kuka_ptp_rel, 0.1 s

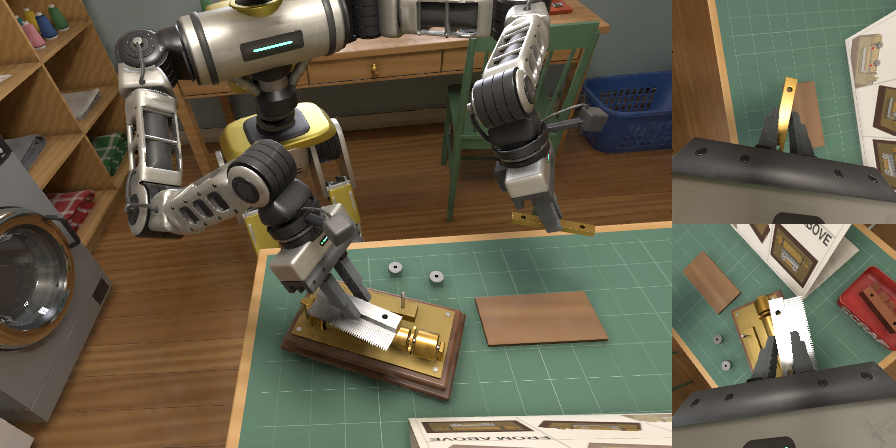R joints 59 12 -37 83 -136 93 4, 584 -47 955, 40 32 -86, 62 -79 0, 20. L joints 95 39 -94 85 -115 92 94, 574 273 959, 32 36 -87, 74 -67 0, 15. Torso joints 368. Base. Camera 890 -144 1413, -69 19 -70, 36 93 -10

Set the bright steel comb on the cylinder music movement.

R: PTP_REL {A1 -1.14, A2 -0.41, A3 -1.01, A4 2.32, A5 0.30, A6 0.22, A7 0.24}
R: GRIP(8.6)
L: GRIP(7.2)
